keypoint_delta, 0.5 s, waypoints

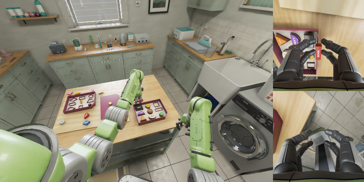R 300 656 297, 0 100 0, 75 0 -66, 34, tips 18 -25 147, 18 25 147, -18 24 146, -18 -25 146. L -9 658 550, -1 100 0, -27 0 96, 12, tips 18 14 147, 18 -14 146, -18 -15 147, -18 15 146. Base. Head 15 45. Camera 743, -2 71 71, 100 2 0

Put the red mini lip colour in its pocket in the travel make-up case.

R500500500496500503503500497t500500500i500500500m500500500r500500500 L659500447501500504502500495t500500500i500499501m500506498r500492498 B500500500
